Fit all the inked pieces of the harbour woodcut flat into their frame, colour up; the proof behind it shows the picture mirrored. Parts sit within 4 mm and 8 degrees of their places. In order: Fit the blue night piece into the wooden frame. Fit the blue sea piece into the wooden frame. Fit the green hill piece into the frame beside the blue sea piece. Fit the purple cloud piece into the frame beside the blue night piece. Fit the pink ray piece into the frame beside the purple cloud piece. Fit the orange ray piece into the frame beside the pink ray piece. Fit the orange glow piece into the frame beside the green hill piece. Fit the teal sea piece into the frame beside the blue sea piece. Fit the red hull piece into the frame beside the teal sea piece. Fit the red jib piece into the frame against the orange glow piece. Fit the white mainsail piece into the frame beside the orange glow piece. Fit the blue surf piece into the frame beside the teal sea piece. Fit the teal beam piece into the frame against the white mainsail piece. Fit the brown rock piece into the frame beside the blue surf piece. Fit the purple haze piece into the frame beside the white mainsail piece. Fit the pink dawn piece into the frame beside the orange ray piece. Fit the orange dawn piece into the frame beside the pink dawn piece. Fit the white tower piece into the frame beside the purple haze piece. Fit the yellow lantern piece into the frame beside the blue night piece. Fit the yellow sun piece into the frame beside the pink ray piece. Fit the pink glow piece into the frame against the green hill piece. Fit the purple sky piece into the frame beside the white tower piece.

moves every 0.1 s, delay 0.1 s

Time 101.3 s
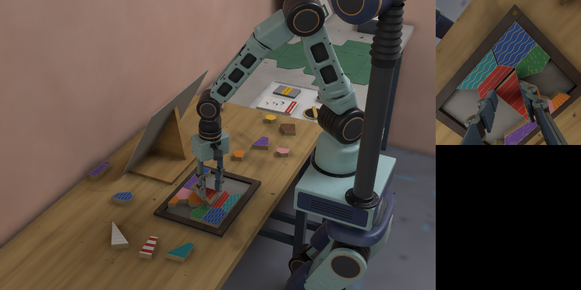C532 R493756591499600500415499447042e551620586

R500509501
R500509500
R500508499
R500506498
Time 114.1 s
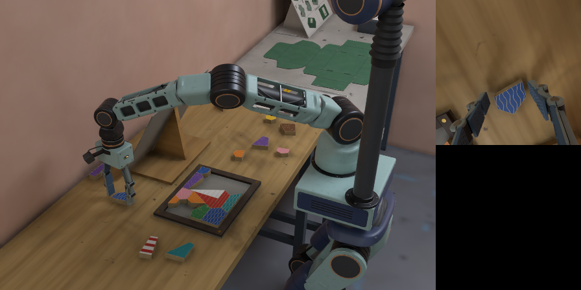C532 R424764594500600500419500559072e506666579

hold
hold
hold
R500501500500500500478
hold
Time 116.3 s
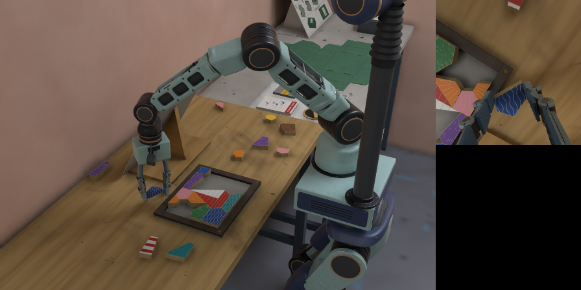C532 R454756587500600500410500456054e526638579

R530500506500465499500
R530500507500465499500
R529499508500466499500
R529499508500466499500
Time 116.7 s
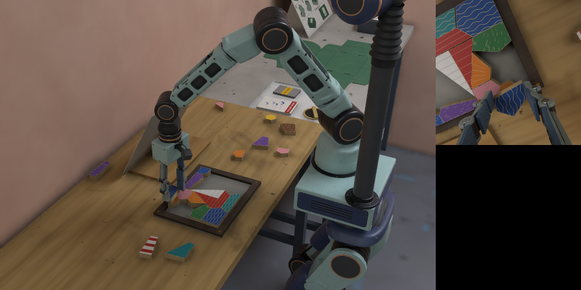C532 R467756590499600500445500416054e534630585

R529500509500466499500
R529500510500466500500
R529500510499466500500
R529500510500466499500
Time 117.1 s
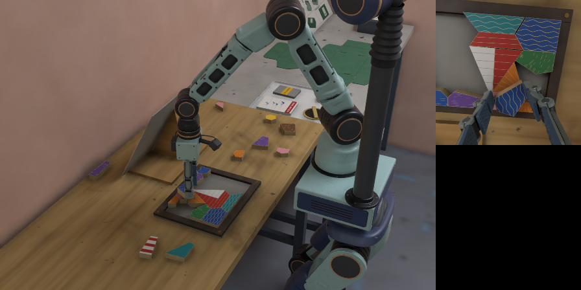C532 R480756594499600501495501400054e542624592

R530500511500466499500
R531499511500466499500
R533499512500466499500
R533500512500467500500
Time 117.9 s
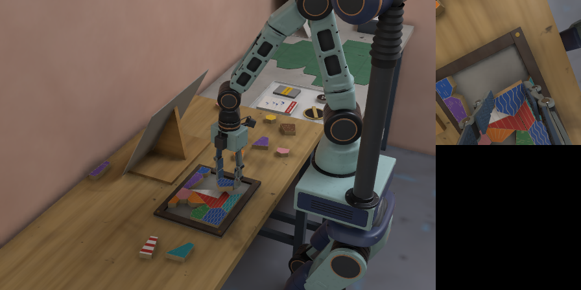C532 R508756605499600500583501444054e561616601

R509501503500493499500
hold
R500500500
R500500501500500500500
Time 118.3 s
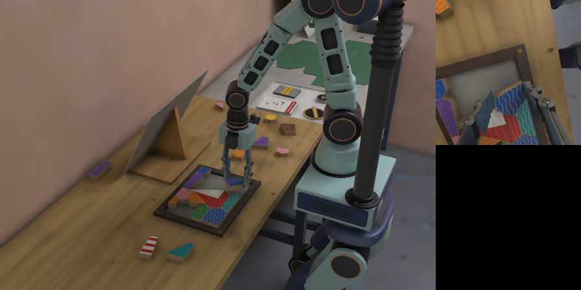C532 R513757606499600500590500456054e564615602

hold
R500500500
hold
R500503500
R500505500
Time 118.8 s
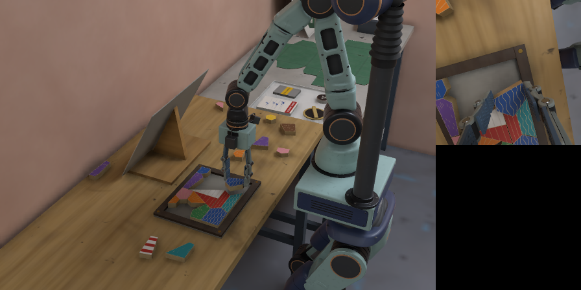C532 R513757607499600500590500456054e564615602

R500508500
R501510500
R500510500
R500508500
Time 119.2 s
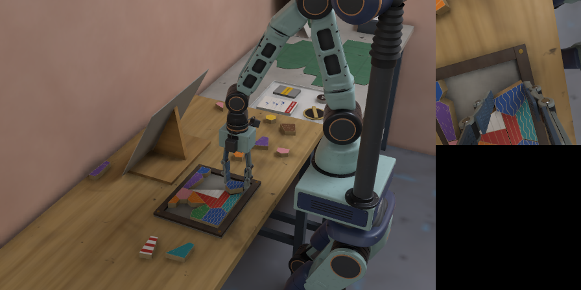C532 R513760607500600500590500456054e560616602

R500507498
R500507496e493502496
hold
R500501499
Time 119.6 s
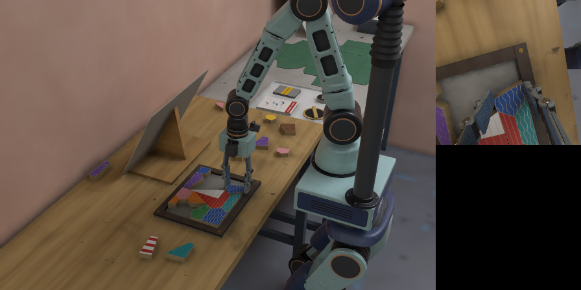C532 R513764606500600500590500456054e556618602

hold
hold
R500500500500500500524
hold
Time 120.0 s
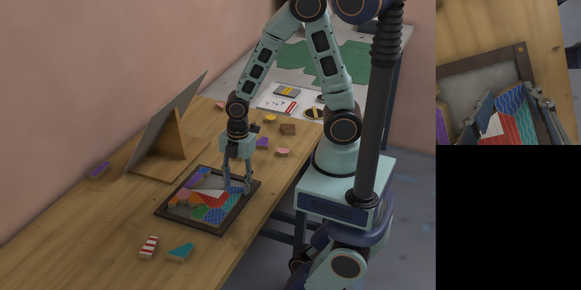C532 R513764606499600500590500456054e556618602

hold
hold
hold
hold
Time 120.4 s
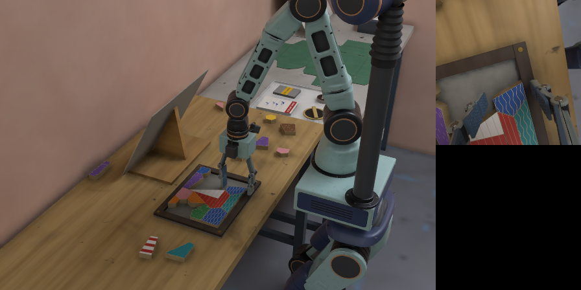C532 R513764606499600500590500456078e556618602

R500493498500501500500
R498482496500504500500
R491477486500511500500
R481478469500520500500
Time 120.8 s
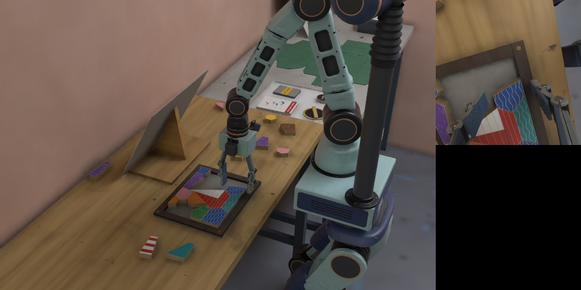C532 R513760605499600500588501453078e560616601

R473485456500527499500
R470493450500531499500
R469498449500533500500
R469500448500535500500
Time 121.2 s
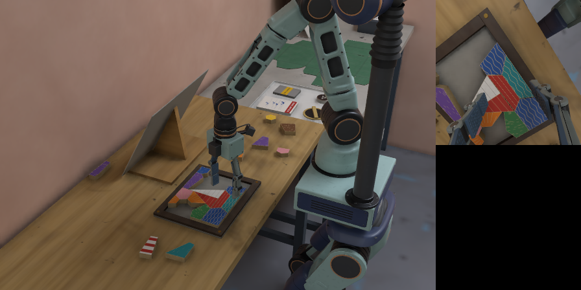C532 R503753587500600500565500424078e559617595

R470501449499536500500
R470501450499535501500
R469500449500535501500
R470501450500532501500
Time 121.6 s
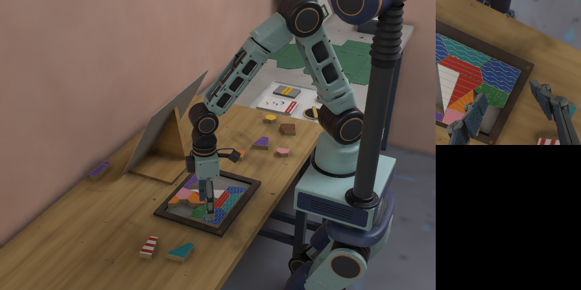C532 R489753564500600501517500401078e548622584

R472503454499528501500
R477504462499522501500
R482505471499516501500
R489507481499510501500
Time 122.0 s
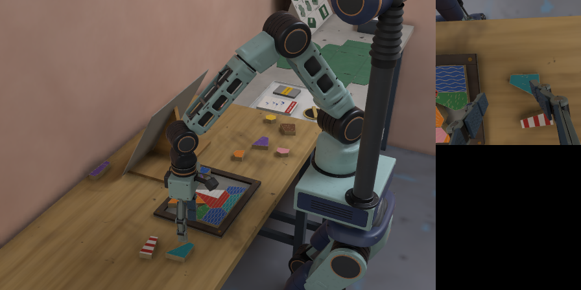C532 R478754544501600501474501403078e540630572

R493506490499506501500
hold
hold
hold
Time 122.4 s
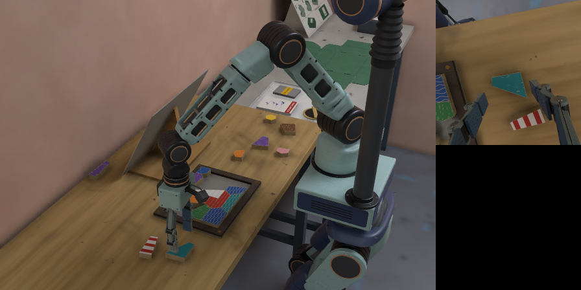C532 R474756539500600500464500407078e537633568

R502506499
R504512498
R504515499
R502514500
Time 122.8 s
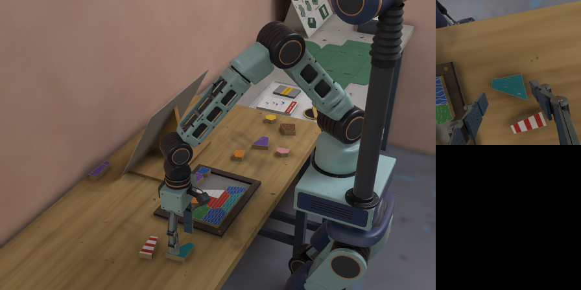C532 R475759538500600500464500407078e537634567

R501512500
R500509500
R500506500
hold
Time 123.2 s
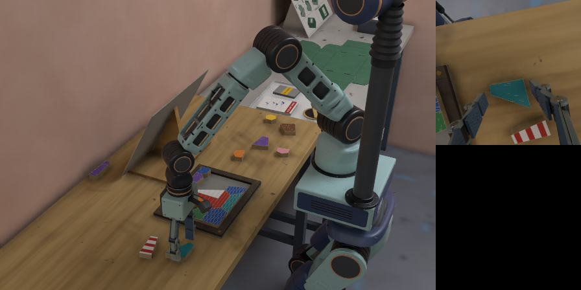C532 R476764538500600500464500407078e535636566

hold
hold
R500500500500500500478
hold
hold
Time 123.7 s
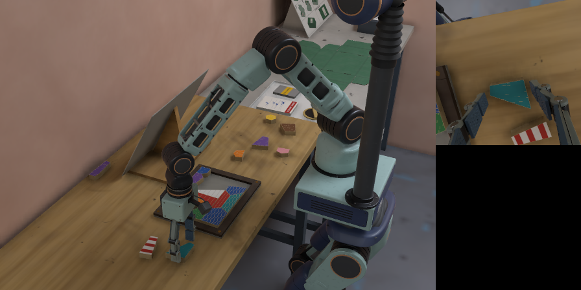C532 R476764538500600500464500407078e534636566

hold
hold
hold
R500494502500499500494
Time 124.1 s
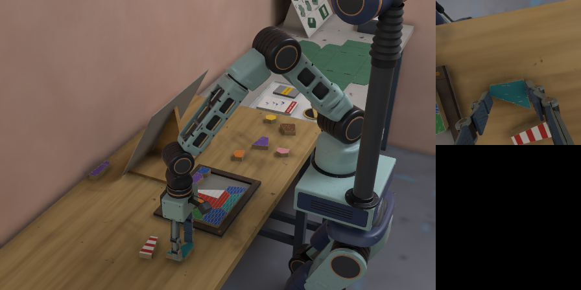C532 R476764538500600500464500407061e534636566

R501483505
R503477516500498500500e513486510
R505480535500496500500
R507487548500494500500
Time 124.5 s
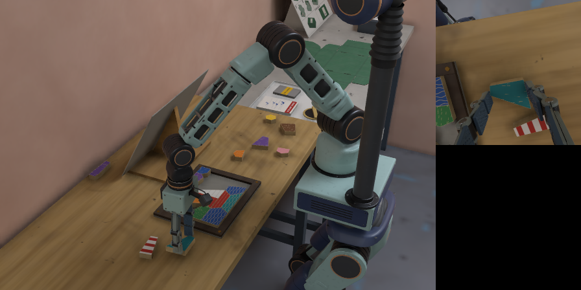C532 R476759542500600500466500406061e538632569

R508494554500493499500
R509497555501493499500
R509499555501492500500
R508500554501492500500
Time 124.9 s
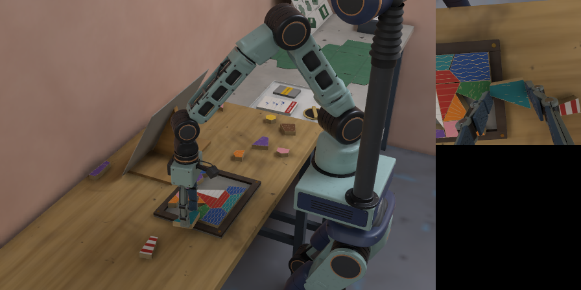C532 R479755564500600499476499403061e542626581

R509500555501492500500
R508500554500493500500
R509500554500493500500
R508501551501493500500
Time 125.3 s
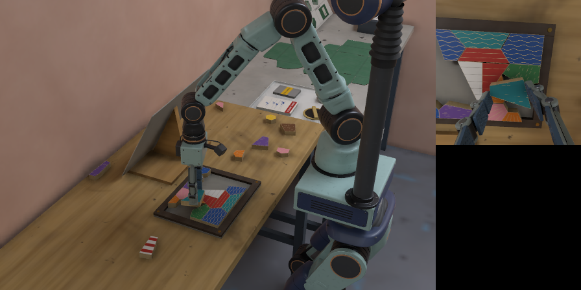C532 R483755588499600499488499401061e545623592

R507501544501495500500
R505501533501497499500
R504502524501498499500
R502502514501498500500
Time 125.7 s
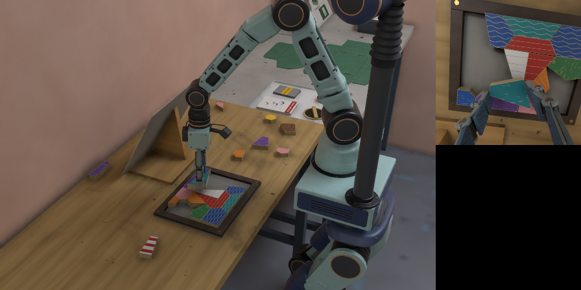C532 R486755608499600500496499400061e545622599

hold
hold
hold
R500500500
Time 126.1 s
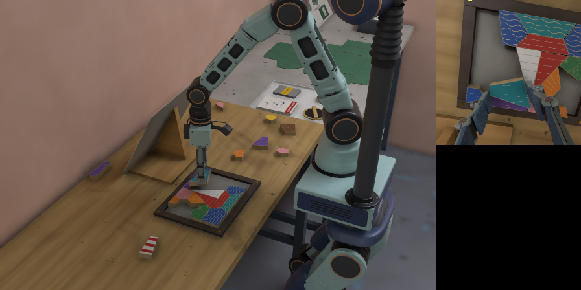C532 R486756611499600500498500400061e545622601

hold
R500502500
R499505500
R499508500
R499510500
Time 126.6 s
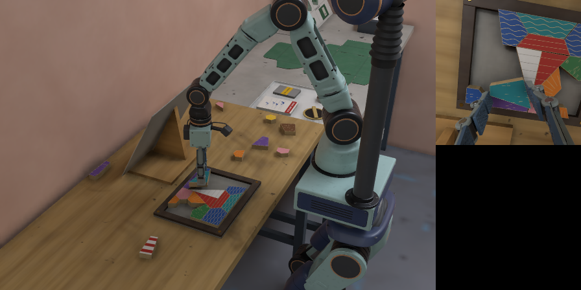C532 R486757612499600500497500400061e544623601

R500510500
R500508500
R498505499
R496502498
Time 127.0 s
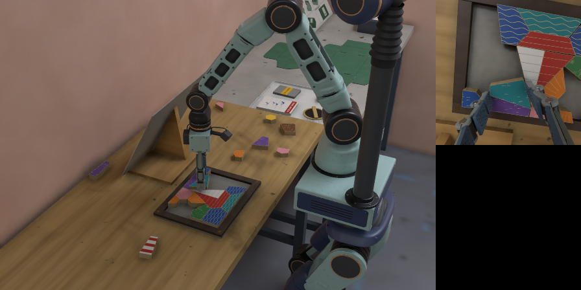C532 R486761612499600500497500400061e541624601

R497501499
hold
hold
R500500500501500500510
